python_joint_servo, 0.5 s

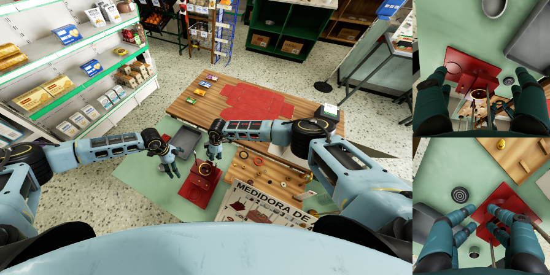R joints 67 17 -105 74 -105 62 52, 457 -44 129, -2 5 -100, -98 -21 1, 18, tips 19 -17 131, 19 17 131, -19 17 131, -19 -16 131. L joints 61 49 -96 104 -108 56 53, 398 138 160, -2 -26 -97, 100 -6 0, 112, tips 19 66 131, 19 -66 131, -19 -66 131, -19 66 131. Torso joints 874. Base. Camera 125 0 801, 55 -1 -84, -2 -100 0
right.servo_j([1.172, 0.289, -1.835, 1.294, -1.831, 1.082, 0.899])
right.gripper.move(0.018)
right.move_thumb(0.019, -0.017, 0.131)
right.move_index(0.019, 0.017, 0.131)
right.move_middle(-0.019, 0.017, 0.131)
right.move_ring(-0.019, -0.016, 0.131)
left.servo_j([1.057, 0.854, -1.684, 1.811, -1.882, 0.971, 0.932])
left.gripper.move(0.112)
left.move_thumb(0.019, 0.066, 0.131)
left.move_index(0.019, -0.066, 0.131)
left.move_middle(-0.019, -0.066, 0.131)
left.move_ring(-0.019, 0.066, 0.131)
torso.move(0.874)
base.move(0.000, 0.000, 0.000)

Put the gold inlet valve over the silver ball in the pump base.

right.servo_j([1.151, 0.470, -1.953, 1.358, -1.936, 0.974, 0.512])
right.move_ring(-0.019, -0.017, 0.131)
left.servo_j([1.057, 0.856, -1.684, 1.813, -1.882, 0.972, 0.932])
